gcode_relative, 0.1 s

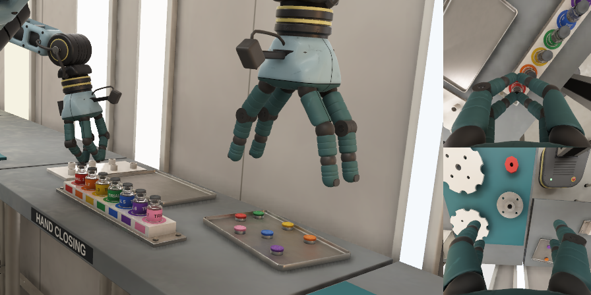R 313 -496 214, 0 0 -100, 0 100 0, 112, tips 19 -66 131, 19 66 131, -19 66 131, -19 -66 131. L 442 115 89, 13 -21 -97, -87 -50 -1, 0, tips 19 6 130, 19 -7 131, -19 -7 129, -19 6 129. Base. Camera -165 -859 332, 70 69 -18, 71 -70 7

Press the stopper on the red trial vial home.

G4 P0
